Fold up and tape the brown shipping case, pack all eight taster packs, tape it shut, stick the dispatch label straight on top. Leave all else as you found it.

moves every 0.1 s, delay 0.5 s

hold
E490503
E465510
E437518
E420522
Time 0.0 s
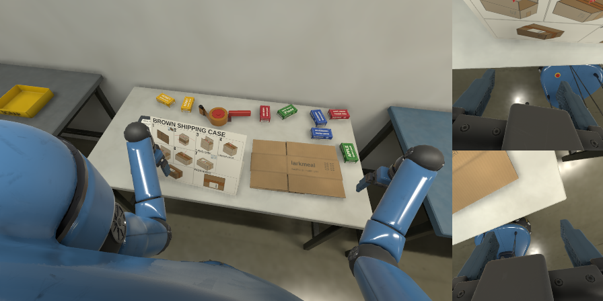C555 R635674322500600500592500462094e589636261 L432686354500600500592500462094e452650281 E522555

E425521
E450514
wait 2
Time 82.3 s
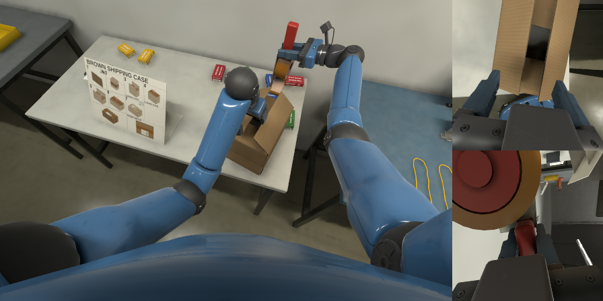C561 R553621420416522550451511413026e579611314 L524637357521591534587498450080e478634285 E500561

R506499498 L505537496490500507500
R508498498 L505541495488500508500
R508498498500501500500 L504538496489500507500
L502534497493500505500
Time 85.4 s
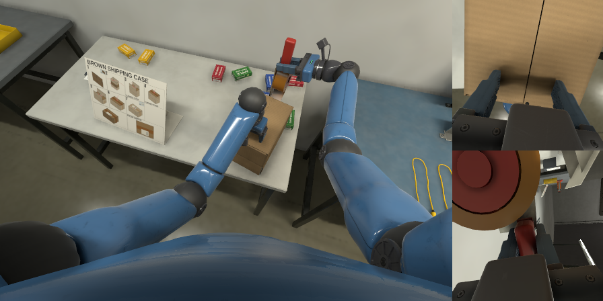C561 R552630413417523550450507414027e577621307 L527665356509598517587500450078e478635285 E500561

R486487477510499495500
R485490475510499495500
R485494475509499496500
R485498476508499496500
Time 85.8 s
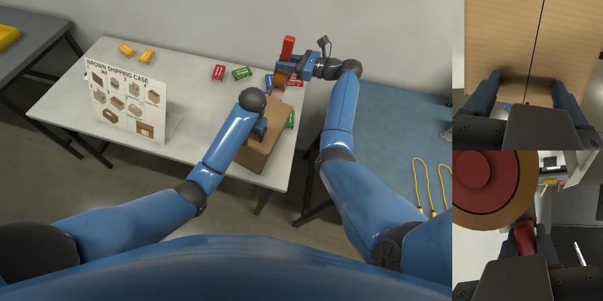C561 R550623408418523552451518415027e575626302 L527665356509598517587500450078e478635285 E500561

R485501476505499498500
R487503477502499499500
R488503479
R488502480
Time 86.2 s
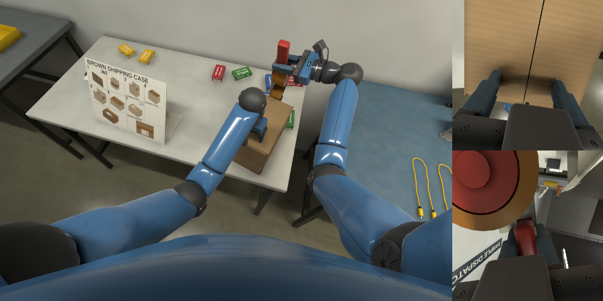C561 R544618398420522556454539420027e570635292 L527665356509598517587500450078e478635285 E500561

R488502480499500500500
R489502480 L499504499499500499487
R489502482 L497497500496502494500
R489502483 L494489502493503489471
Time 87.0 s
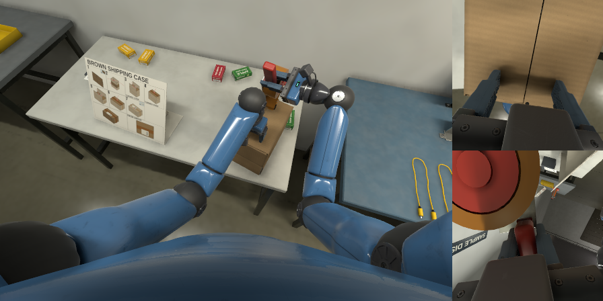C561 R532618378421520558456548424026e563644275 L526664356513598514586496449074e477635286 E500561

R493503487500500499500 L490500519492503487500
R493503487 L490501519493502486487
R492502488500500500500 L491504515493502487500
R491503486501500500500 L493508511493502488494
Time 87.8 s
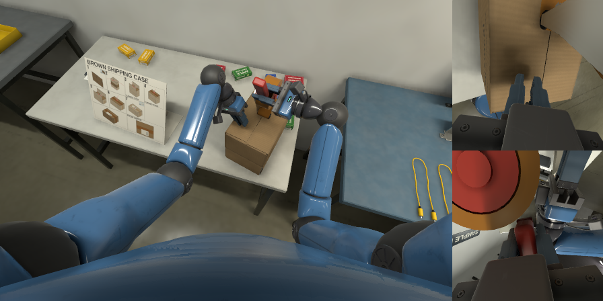C561 R526618366421520559458552426026e560648263 L519660367550586491572453449006e466629300 E500561

R476515458511499494500
R477515461509499494500
R478515464508500494500
R480514466507500495500
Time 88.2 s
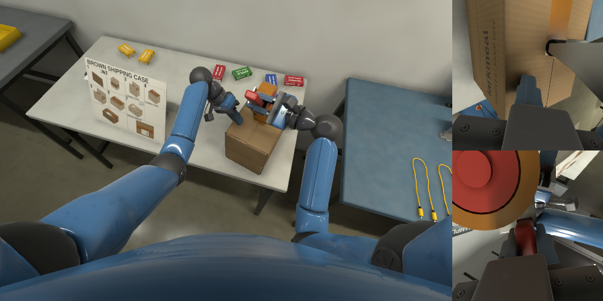C561 R518621353423518561461562432026e557650248 L518664370562577482562439450000e463626304 E500561

R482513470506499496500
R485512474505499497500
R489508481502499498500
R492504487500500499500
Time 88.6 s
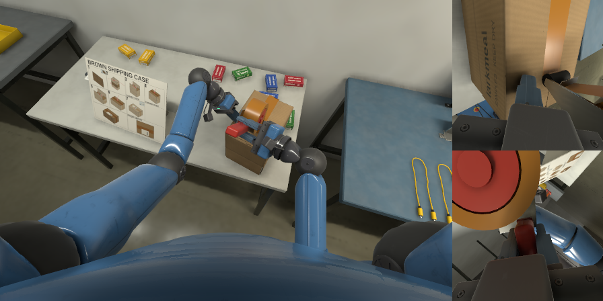C561 R507627334425514564469578446026e559647223 L518664371562576482562439450000e463626304 E500561

R493502490499500500500
R493500490500499500500
R495501492
R497502496
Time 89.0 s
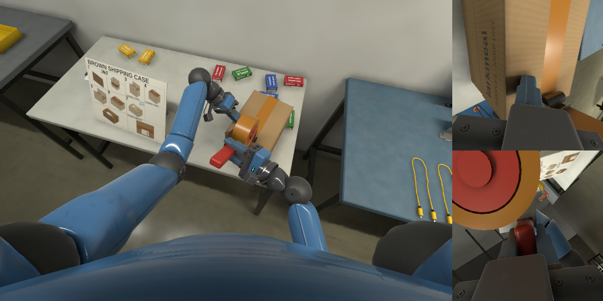C561 R501631323425512565474585455026e568642210 L518664371562577483562439450000e463626304 E500561

R498504498
R499505500
R501505503
R502504506
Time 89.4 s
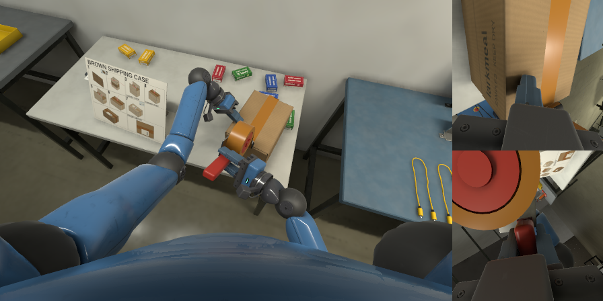C561 R497632317425512565475585455026e573640207 L518664370562576482562439451000e463626304 E500561

R503504507
R504504507
R504505508503501498500
R503507507
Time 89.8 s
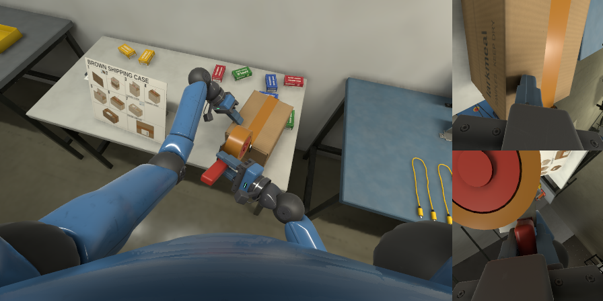C561 R497634316425512565475585455026e574640207 L518664370562576482562439451000e463626304 E500561

R503509507503500498500
R503510507501500499500
R504508508499500500500
R505505510498500501500
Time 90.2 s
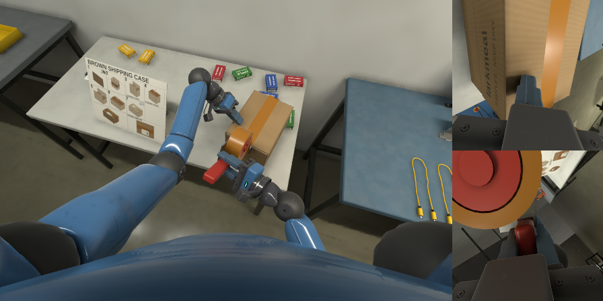C561 R498637318425512565474584453027e573640207 L518664371562576483562439450000e463626304 E500561

R506499512496501503500
R506493513494501503500
R507490514492500504500
R508489515491500505500
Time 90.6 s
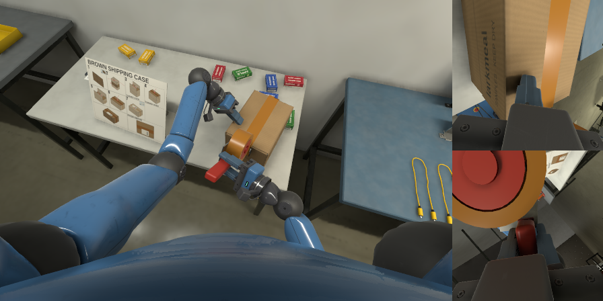C561 R499641319424513564473583451027e571641207 L518664371562576483562439450000e463626304 E500561

R507490515491500505500
R506491513492500505500
R504493509495500504500
R501495504497500502500
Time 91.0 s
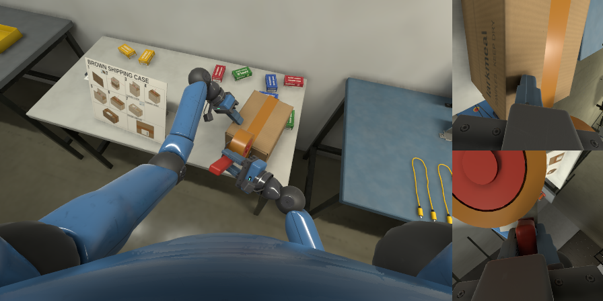C561 R501640323424516563468575443027e565643211 L518664371562576482562439451000e463626304 E500561

R497497496
R494497490
R492496487504500498500
R491492485507500497500 L501508499
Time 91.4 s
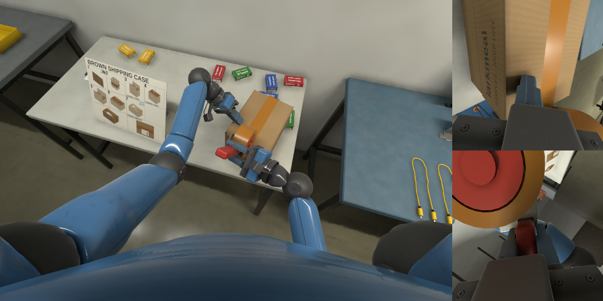C561 R504636328422518560462562432027e561645217 L518664370562576482562439451000e463626304 E500561

R491487485509500495500 L500500499
R492482487511499494500 L498489500
R494479490512499494500 L490477505
R496480492511500494500 L482469510
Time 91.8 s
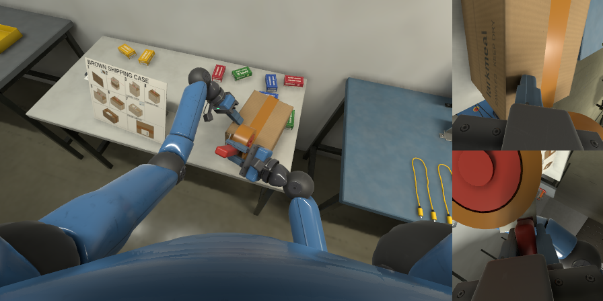C561 R502634325422518560461561431026e564644213 L518664370562576482562439451000e463626304 E500561

R497488495507500496500 L487479506
R498496498 L496493501
hold
hold
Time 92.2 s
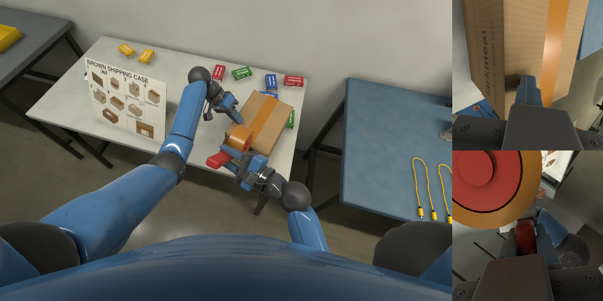C561 R498628318423516562467573441026e570642209 L517661370561577482562439451000e462626303 E500561

hold
hold
hold
R499499498 L500500500
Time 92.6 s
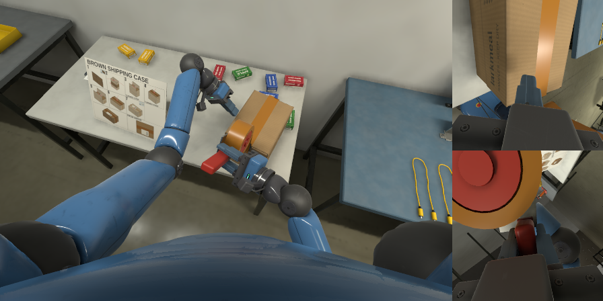C561 R497624316424514564470579446026e572642209 L513654373561577483562439451000e461624306 E500561

hold
hold
hold
L478500505500495500500
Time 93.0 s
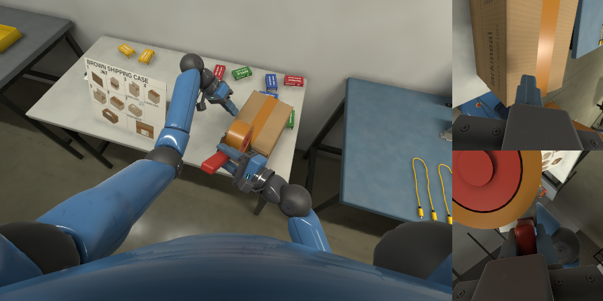C561 R497624316424514564470579446026e571642209 L512654372561577483562440451000e461624306 E500561

R498500500501500499500 L456500511500491500500
R489505503501498496500 L447500512500489500500
R479509505502496492500 L447499513500489500500
R471507503503494488500 L449500513500490500500
R466503499503491485500 L449501514500490500500
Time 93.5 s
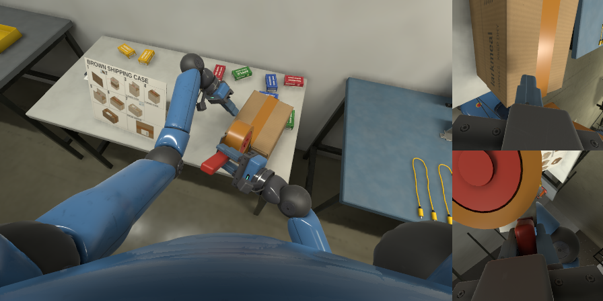C561 R497624316424514564470579446026e572642209 L511654373561577483563440451000e459624305 E500561

R462505498503488481500 L449500513500489500500
R459511500503487478500 L449499513500489500500
R460522508504486476500 L448500513500489501500
R464533515504485476500 L451500512500490501500
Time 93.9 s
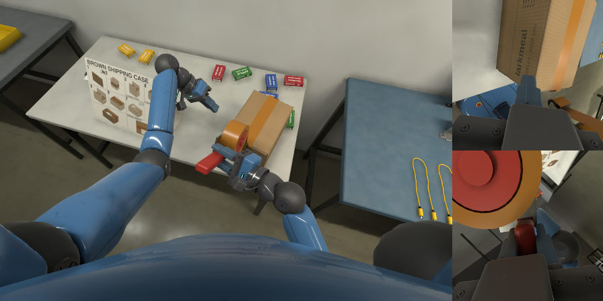C561 R491627318423520560479581446026e571645219 L489654379563577494570439462000e449626305 E500561

R470539519504485476500 L471500507500494500500
R475541520504486476500 L492500502
R477541520504486476500
R477542521505486476500
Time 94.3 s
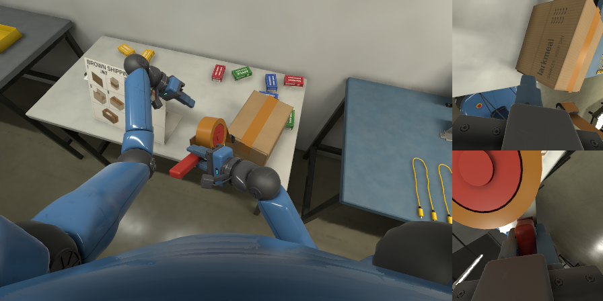C561 R471633319423545545519584449026e559650240 L462654386563577505576439476000e438625305 E500561

R477542521505487476500
R479542521504487476500
R486544521504486476500
R497547520505486477500
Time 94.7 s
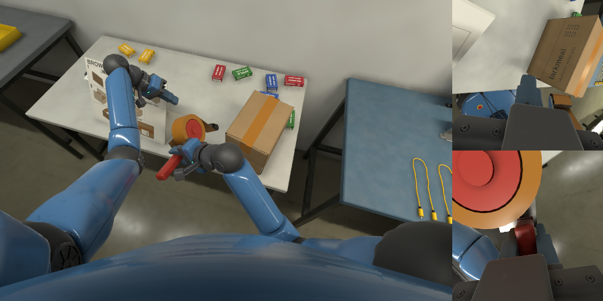C561 R460650326433567532554574460026e544648257 L455654388563577509577439481000e435624306 E500561

R516545513505486477500
R533540507505486477500
R537532503504488480500
R534523500503491484500
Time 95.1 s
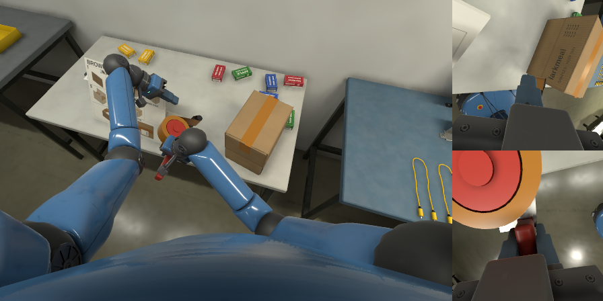C561 R449669336456587523584549478026e529641270 L455654388563577509577439480000e435624306 E500561

R526516499503493488500
R517511500503495492500
R508505500502497496500
R503500500
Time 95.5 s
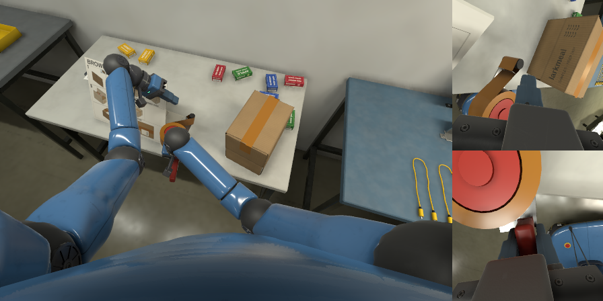C561 R458689341484596521599516500026e525638274 L455654388563577509577439481000e435624306 E500561

hold
hold
hold
hold
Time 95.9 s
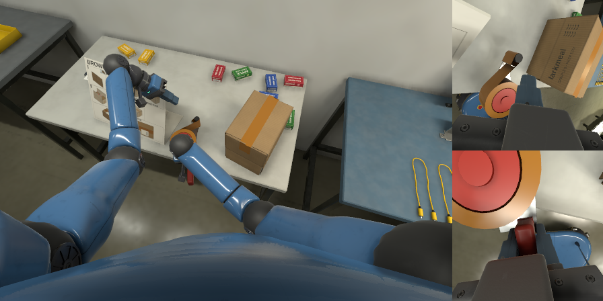C561 R468696341498597523599500510026e526639273 L455654388563577509577439480000e435624306 E500561

R500496500 L500497499
R500490500e500491500 L500490499e500491500
R500481499e500482500 L500482500e500482500
R499476499e500479500 L500478499e500478500
R500477499e500480500 L500478498e500480500
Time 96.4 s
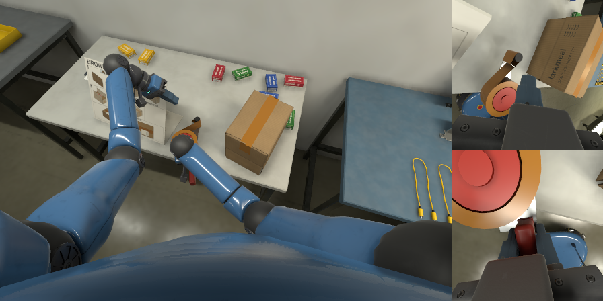C561 R468696341498597523599499511026e526639273 L455654388563577509577439480000e435624306 E500561

R500481500e501481500 L500481499e500481499
R500488500e501488500 L501490500e500488500
hold
L500500500
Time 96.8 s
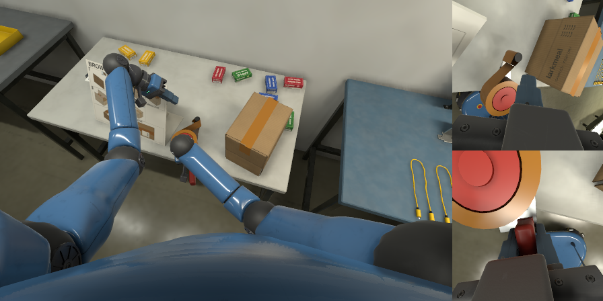C561 R468696341498597523599499511026e527638272 L455654388563577509577439480000e435622306 E500561

hold
hold
hold
B501501499
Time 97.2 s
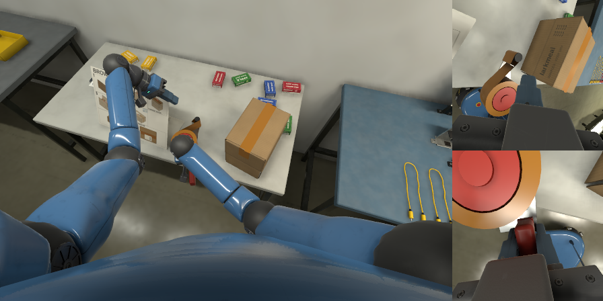C561 R468696342498597523599499511026e526639273 L455654388563577509577439480000e435624306 E500561

B505503495
B510506490
B515508486
B520511482
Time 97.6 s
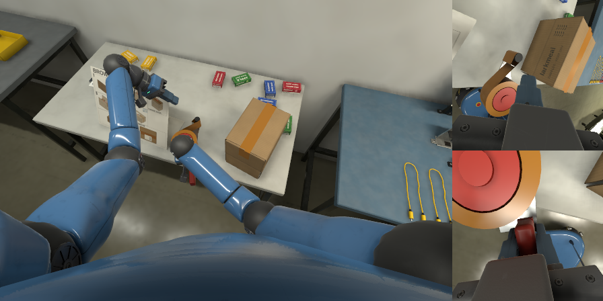C561 R468696341498597523599499511026e526639273 L455654388563577509577439480000e435624306 E500561

B524513478
B527515475
B529516473
B531517471
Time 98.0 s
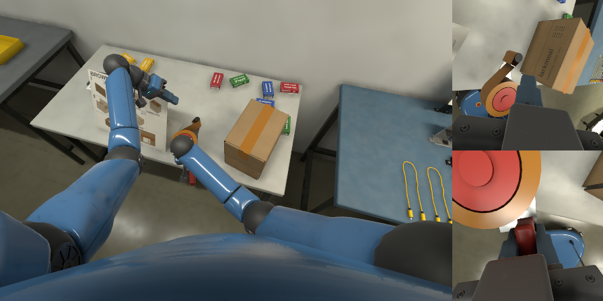C561 R468696342498597523599499511026e527639272 L455654388563577509577440480000e435624305 E500561

B532517470
B532518470
R500499500501500501500 B531517471
B530516472
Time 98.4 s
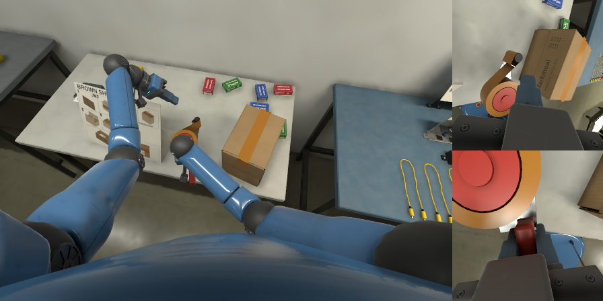C561 R468696341498597523599499511026e527639271 L455654388563577509577439480000e435624303 E500561

B528515474
R501497499 B524514477
L501498498 B520512481
B517509484
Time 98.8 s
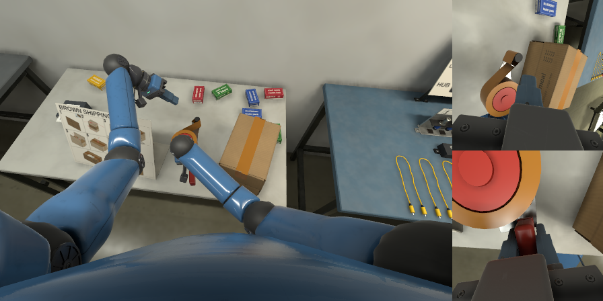C561 R468696341498597523599500511026e527639272 L455654388563577509577439480000e435624305 E500561

B512507488
B507504494
hold
hold
